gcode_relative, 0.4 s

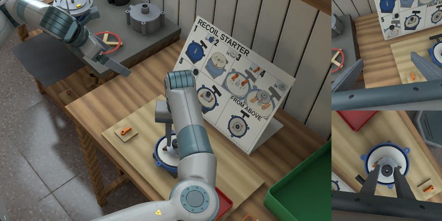R 647 -15 106, 0 0 -100, -81 59 0, 37. L 585 271 252, 59 3 -80, 6 -100 0, 128. Base. Camera 265 -604 1089, 32 56 -76, 87 -50 0

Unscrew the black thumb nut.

T1 G91 G1 X0.8 Y0.1 Z0.2 A-0.2 B-0.2 C-28.6 S37.4
